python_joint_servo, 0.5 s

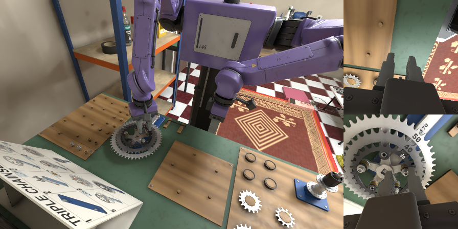R joints 132 -8 10 105 1 -30 154, 468 -163 78, 0 0 -100, -79 61 0, 27. L joints 113 35 54 125 -66 -71 13, 373 87 127, 0 -1 -100, -100 -1 0, 24. Torso joints 818. Base. Camera 840 99 546, -70 -28 -65, -43 90 8
right.servo_j([2.297, -0.144, 0.178, 1.841, 0.021, -0.522, 2.689])
right.gripper.move(0.027)
left.servo_j([1.975, 0.608, 0.946, 2.179, -1.154, -1.244, 0.234])
left.gripper.move(0.024)
torso.move(0.818)
base.move(0.000, 0.000, 0.000)

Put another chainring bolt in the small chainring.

right.servo_j([2.175, 0.239, 0.274, 1.622, -0.406, -0.787, 1.814])
left.servo_j([1.977, 0.611, 0.946, 2.182, -1.154, -1.244, 0.235])
